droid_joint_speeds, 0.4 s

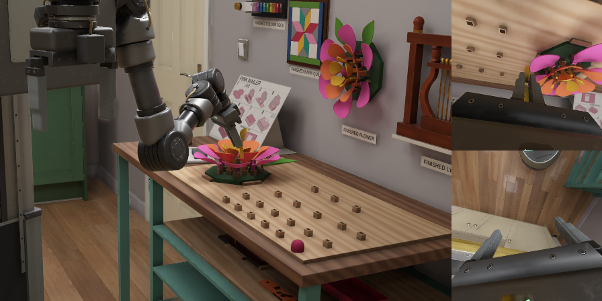R joints 124 36 -118 108 -75 24 159, 505 -278 1261, 0 0 -100, 0 100 0, 110. L joints 12 5 94 120 13 -99 -47, 118 683 1001, 19 44 -88, -89 46 4, 9. Torso joints 927. Base. Camera 1203 -893 1432, -57 79 -23, 81 59 2

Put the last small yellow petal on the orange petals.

[0.00, -0.01, 0.00, 0.00, 0.00, 0.00, 0.01, 0.00, -0.13, 0.58, 0.20, -0.57, 0.00, -0.09, -0.10, 0.92, 0.000, 0.000, 0.000, 0.000]
